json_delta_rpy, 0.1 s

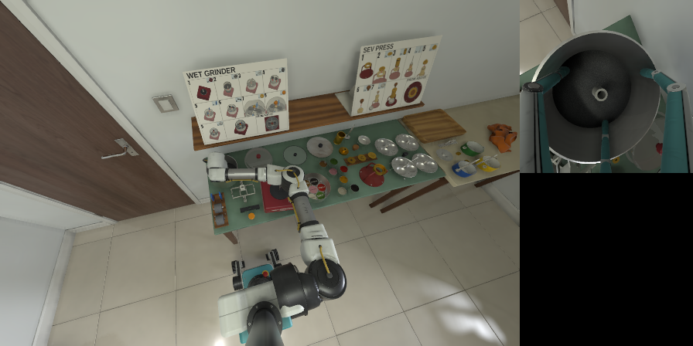R 726 67 53, 37 0 -93, 46 -87 18, 152, tips 0 -86 200, 69 40 201, -71 38 202. Base. Camera 122 -21 1013, 48 -12 -87, -25 -97 0

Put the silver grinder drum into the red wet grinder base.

{"arm": {"position": {"x": -0.5, "y": 0.5, "z": 0.8}, "grip": 1.00, "thumb": {"thumb_x": 0.0, "thumb_y": -3.3, "thumb_z": -2.0}, "index": {"index_x": 4.9, "index_y": 2.4, "index_z": -2.9}, "middle": {"middle_x": -4.0, "middle_y": 2.5, "middle_z": -2.5}}}
